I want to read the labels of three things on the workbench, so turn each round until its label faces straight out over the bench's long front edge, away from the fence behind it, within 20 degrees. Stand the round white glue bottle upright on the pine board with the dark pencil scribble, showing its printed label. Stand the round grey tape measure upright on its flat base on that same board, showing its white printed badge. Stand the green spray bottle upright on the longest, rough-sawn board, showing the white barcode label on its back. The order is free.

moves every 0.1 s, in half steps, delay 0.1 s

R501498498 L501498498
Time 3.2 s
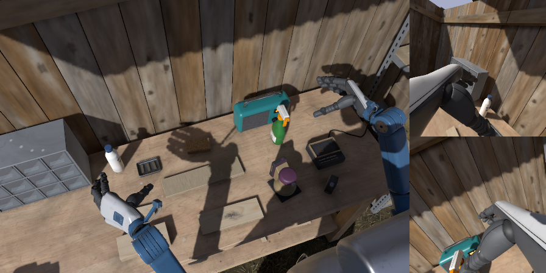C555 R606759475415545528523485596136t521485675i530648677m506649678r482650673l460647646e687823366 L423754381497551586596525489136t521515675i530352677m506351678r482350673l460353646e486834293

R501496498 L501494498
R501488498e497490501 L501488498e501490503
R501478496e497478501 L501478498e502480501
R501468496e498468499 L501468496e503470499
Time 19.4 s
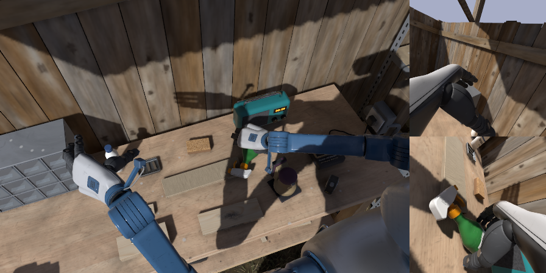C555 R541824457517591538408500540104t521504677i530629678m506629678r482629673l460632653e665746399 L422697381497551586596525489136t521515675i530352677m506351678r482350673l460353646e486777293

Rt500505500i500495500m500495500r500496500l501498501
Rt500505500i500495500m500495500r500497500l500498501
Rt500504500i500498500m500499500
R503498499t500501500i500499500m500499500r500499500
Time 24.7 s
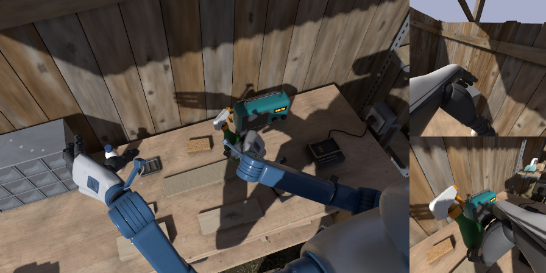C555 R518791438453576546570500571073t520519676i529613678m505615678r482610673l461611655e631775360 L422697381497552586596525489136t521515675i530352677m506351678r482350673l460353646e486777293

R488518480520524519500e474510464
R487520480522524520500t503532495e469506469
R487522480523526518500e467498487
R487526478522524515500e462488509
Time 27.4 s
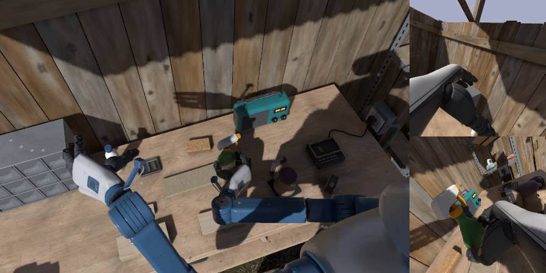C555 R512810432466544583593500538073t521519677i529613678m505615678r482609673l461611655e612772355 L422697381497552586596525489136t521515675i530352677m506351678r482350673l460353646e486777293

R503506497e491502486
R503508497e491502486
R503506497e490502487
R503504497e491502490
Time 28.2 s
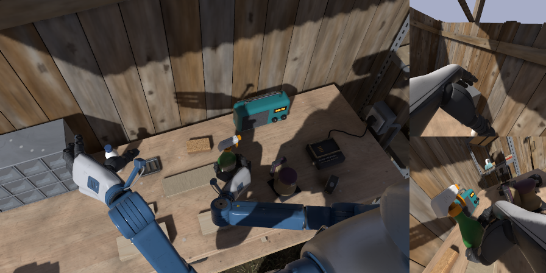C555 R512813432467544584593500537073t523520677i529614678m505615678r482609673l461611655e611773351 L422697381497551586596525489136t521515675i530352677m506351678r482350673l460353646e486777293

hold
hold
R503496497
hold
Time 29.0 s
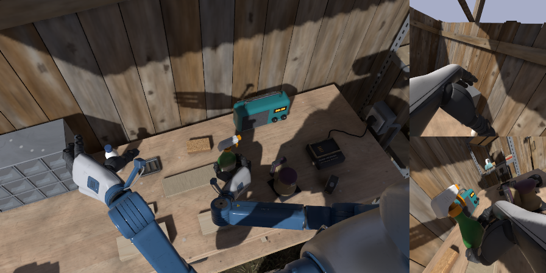C555 R512813432467544583593500537076t523518677i529614678m505615678r482609673l461611655e611773351 L422697381497551586596525489136t521515675i530352677m506351678r482350673l460353646e486777293

Rt500501500i500501500m500501500r500502499l500502500
Rt500499500i500501500m500501500r500502500l500502500
Rt500496500i500505500m500505500r500506500l500506500
Rt499493500i500507500m500506500r500510500l501507500
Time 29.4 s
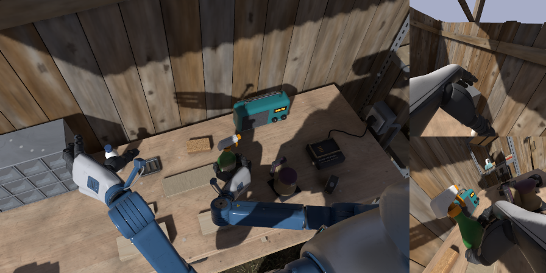C555 R512813432467544584593500537080t523516677i529617678m505618678r482612673l461614655e611773351 L422697381497551586596525489136t521515675i530352677m506351678r482350673l460353646e486777293

Rt499495500i500505500m500504500r500509500l500510500
Rt499498500i500501500m500501500
R504494495t499498500i500501500m500502500r500505500l500506500
R507490488t499495500i500505500m500505500r500507500l501502500e502496512
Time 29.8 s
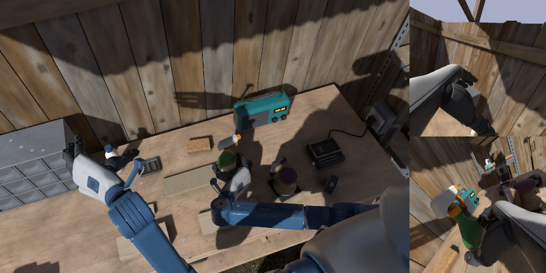C555 R512812432467544584593500537090t522511677i529622678m505622678r482622673l461625655e611773351 L422697381497551586596525489136t521515675i530352677m506351678r482350673l460353646e486777293

R511480477t499492500i500508500m500509500r500509500l500506498e510494523
R518470466t500490500i500510500m500511500r500510500l499510496e517494528
R523454453t500492500i500508500r500508500e523498524
R525438441t500495500l500505498e524504510
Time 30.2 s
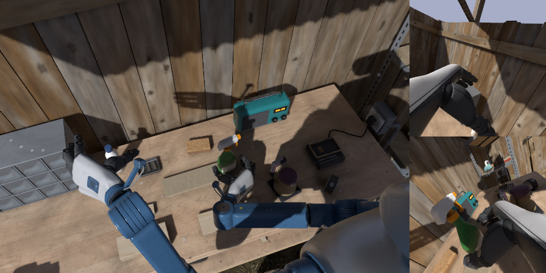C555 R515806425467544583593500537111t521500677i530633679m505633678r482633673l460635652e617773356 L422697381497551586596525489136t521515675i530352677m506351678r482350673l460353646e486777293

R525422443e519504506
R517408457e507498509
R521404480e507500505
R532406500e515512484
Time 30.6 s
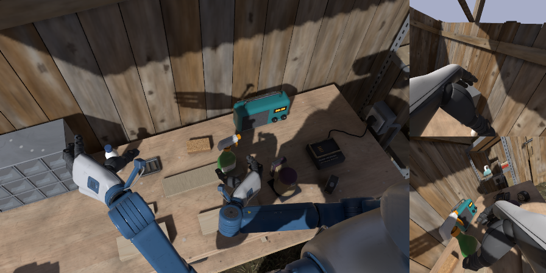C555 R520787415466545583593500538115t521498677i530634679m505634678r482635673l461636651e621774357 L422697381497551586596525489136t521515675i530352677m506351678r482350673l460353646e486777293

R553420512l500501500e530524462
R574436521e545530445
R590452527e557534432
R599464528e558532424
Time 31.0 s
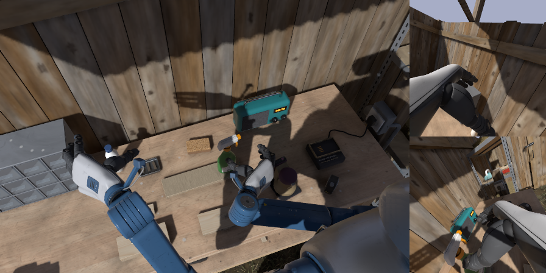C555 R531774419466546582592500538115t521498677i530634679m505634678r482635673l461637651e628778350 L422697381497551586596525488136t521515675i530352677m506351678r482350673l460353646e486777293

R600472529e562524441
R600476531e569512478
R601478532e577504502
R601480532e580498510
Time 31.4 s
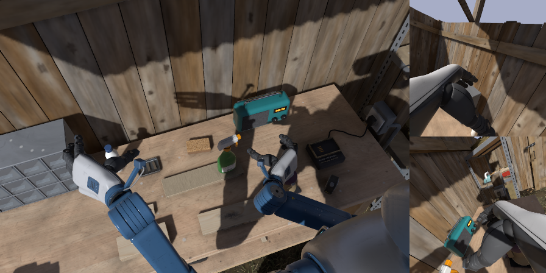C555 R555768426466545583592500538115t521498677i530634679m505634678r482635673l461636651e648783339 L422697381497551586596525489136t521515675i530352677m506351678r482350673l460353646e486777293

R592482528e573496512
R577484522e556496501
R551488514e527500487
R522494504e504502489
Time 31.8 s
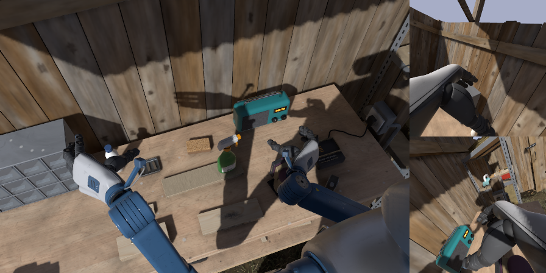C555 R571765432466544583592500538115t521498677i530634679m505634678r482635673l461636651e661783338 L423697381497551586596525489136t521515675i530352677m506351678r482350673l460353646e486777293

hold
R501498498
hold
hold
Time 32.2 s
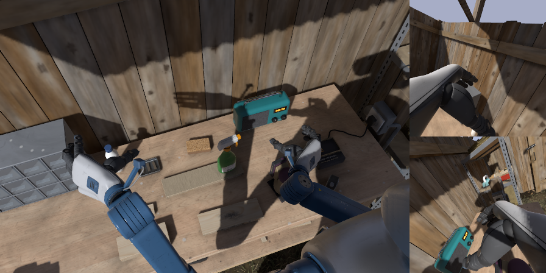C555 R571765432467544584593500537115t521498677i530634679m505634678r482635673l461636651e661783338 L422697381497551586596525489136t521515675i530352677m506351678r482350673l460353646e486777293

hold
R506500500
hold
hold
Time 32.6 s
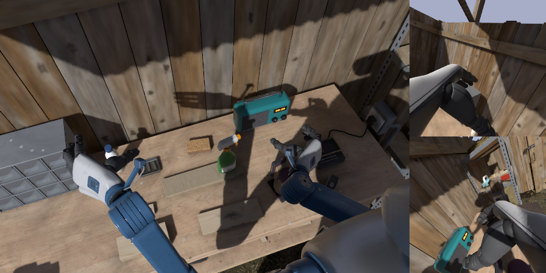C555 R572765432467544584593500537115t521498677i530634679m505634678r482635673l461636651e661783338 L422697381497551586596525489136t521515675i530352677m506351678r482350673l460353646e486777293

hold
R503498497 L495520507501498498500t500497501i500503501m500503500r500504500l500502501
L488544519499498497500t500494501i500507501m500507500r500507500l500505503
L480568529498496495500t500490501i500510501m500510500r500510500l500507504e527516464
L474584533498494493500t500489500i500510500m500511500r500510500l500506503e522516444
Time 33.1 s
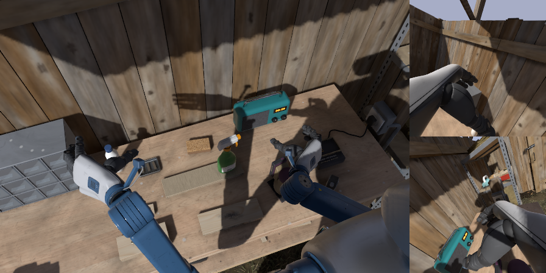C555 R572765432467544584593500537115t521498677i530634679m505634678r482635673l461636651e661783338 L420702383497552585596524489136t522513676i530355678m506354678r482354673l460355647e489778292

L469592535498494493500t500490500i500509500m500511500r500511500l501506503e528516455
L471592536500494496500t500490500i500510500m500511500r500511500l500506503e517510453
L471592536500492496500t500490500i500510500m500511500r500511500l500507503e515508463
L471594536498492493500t500489500i500511500m500511500r500510500l500509503e521508485
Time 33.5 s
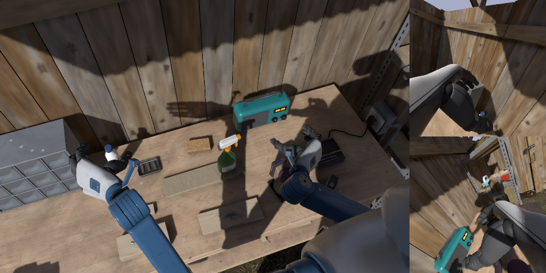C555 R572765432467544584593500537115t521498677i530634679m505634678r482635673l461636651e661783337 L413724392496554584598519492106t522498677i530370678m506370678r482370673l461365652e493781279

L472592538498494493500t500495500i500501500m500501500r500505500e506502481
L472592538500492494500t500485500i500506500m500503500r500505500l500506501e502502484
L469592535500492494500t500499500i500501500m500502500r500502500e515504506
L469592535498492493500t500499500i500504500m500505500r500502500e516504519
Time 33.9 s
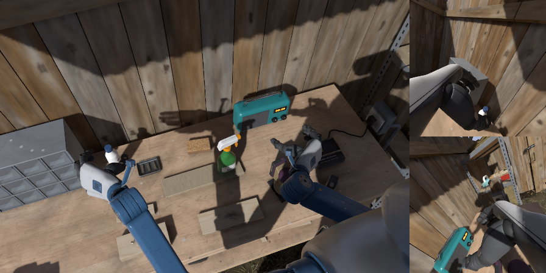C555 R572765432467544584593500537115t521498677i530634679m505634678r482635673l461636651e661783338 L405745401496555584599513497086t522485677i530378678m506376678r482378673l461375655e495782276

L470590538498492495500e500500511
L472592538498494495500m500501500e491498507
L471592536498494493500e498498521
L469590535500492494500e509500536
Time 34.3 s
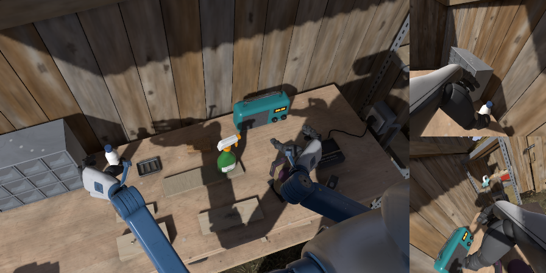C555 R572765432467544584593500537115t521498677i530634679m505634678r482635673l461636651e661783338 L399763409496556583600508499086t522487677i530380678m506380678r482379673l461376655e494782277

L471590536500492496500e510500545
L473588536498492495500e504498545
L475580531498492495500e492494536
L479566526500494496500e482490523
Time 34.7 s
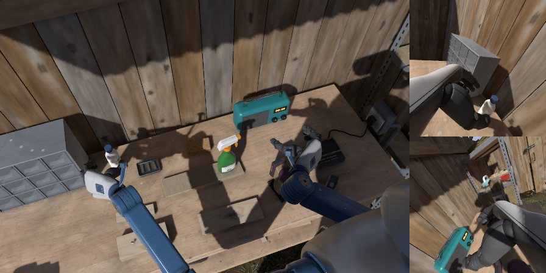C555 R572765432467544584593500537115t521498677i530634679m505634678r482635673l461636651e661783337 L391786418495557582600502504086t522487677i530380678m506380678r482379673l461376655e493781285

L484548518499494497500e484492519
L489532511499496497500e493494523
L496514505e500498522
Le501498513
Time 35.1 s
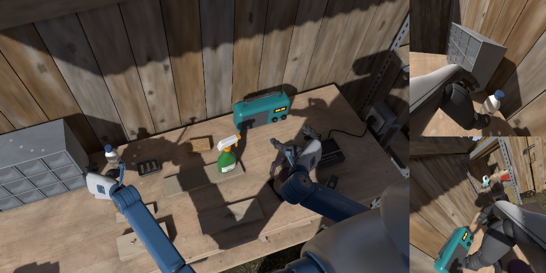C555 R572765432467544584593500537115t521498677i530634679m505634678r482635673l461636651e661783337 L387796422495557582600500506086t522487677i530380678m506380678r482379673l461376655e491780287

hold
L501494498
L501496498
hold
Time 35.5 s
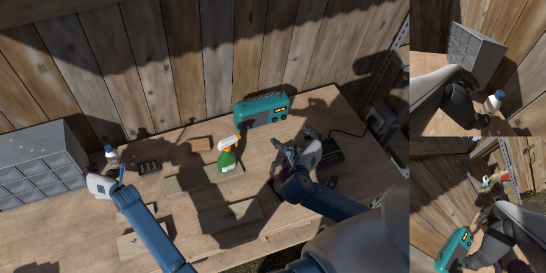C555 R572765432467544584593500537115t521498677i530634679m505634678r482635673l461636651e661783337 L387796422495557582600500506086t522487677i530380678m506380678r482379673l461376655e491780288

L503496497
L503494497
L503494497
hold
R503498499
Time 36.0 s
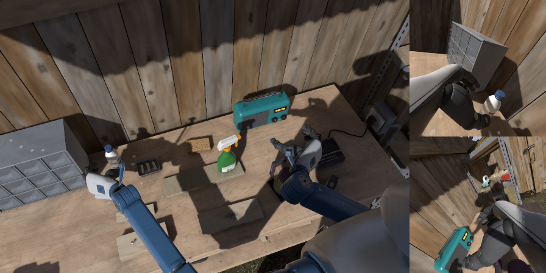C555 R572765432467544584593500537115t521498677i530634679m505634678r482635673l461636651e661783337 L387796422495557582600500507086t522487677i530380678m506380678r482379673l461376655e491780287

hold
L502502505
L502510518
L502522533
L502532548
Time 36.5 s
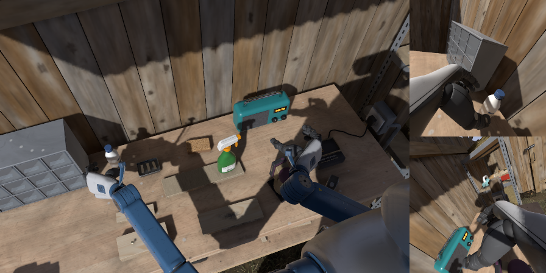C555 R572765432467544584593500537115t521498677i530634679m505634678r482635673l461636651e661783337 L387797424495557582600500506086t522487677i530380678m506380678r482379673l461376655e491779289

L501534552
L502530544e495488545
L502522533499498502500e483488528
L501516524e481488520
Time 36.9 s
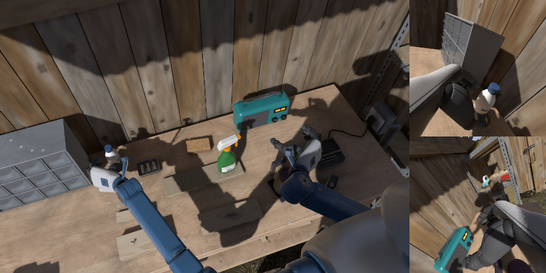C555 R572765432467544584593500537115t521498677i530634679m505634678r482635673l461636651e661783337 L387806435495557582600500506086t522487677i530380678m506380678r482379673l461376655e490777299

L502512518t500497500i500502500m500503500r500504500l500504500
L501508513t500493500i500506500m500507500r500507500l500506500
L503502510t500495500i500509500m500505500r500505500
Lt500496500i500504500m500505500r500505500l500505500
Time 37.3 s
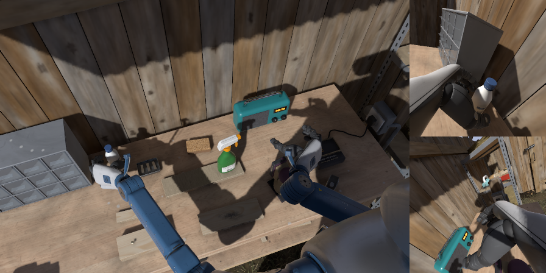C555 R572765432467544584593500537115t521498677i530634679m505634678r482635673l461636651e661783337 L386809439494557582600500507081t522484677i530382678m506383678r482382673l461380655e488776302

Lt500496500i500505500m500505500r500505500l500505500
Lm500504500r500504500
Lt500501500i500501500m500501500
Lt500494499i500504499m500502499r500505500l500504500
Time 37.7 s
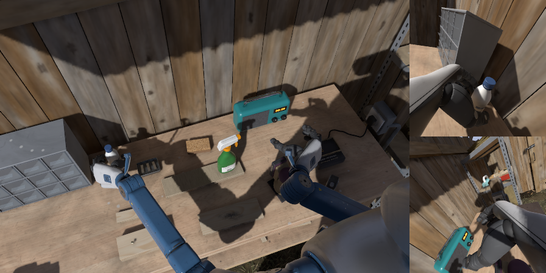C555 R572765432467544584593500537115t521498677i530634679m505634678r482635673l461636651e661783337 L386809440494557582600500507068t522479677i530389678m506389678r482389673l461386655e489776302

Lt500498500i500503500m500503500r500503500l500503500
Lt500495500i500505500m500505500r500505500l500505500
Lt500496500i500504500r500505500l500505500
Li500505500m500505500l500505500
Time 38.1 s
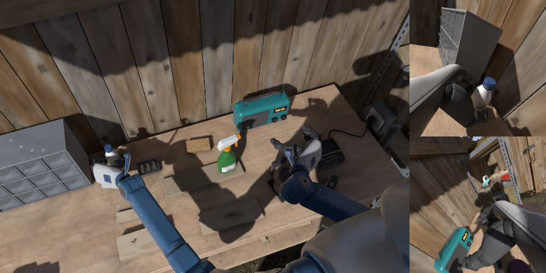C555 R572765432467544584593500537115t521498677i530634679m505634678r482635673l461636651e661783337 L386809440494557582600500507060t522475677i530394678m506393678r483393673l461391655e489776302

Lt499496500i500505500m500505500r500505500l500505500
Lt499496500i500505500m500505500r500505500l500505500
Li500505500m500505500r500505500l500505500
Lt500501500i500505500m500505500r500505500l500505500
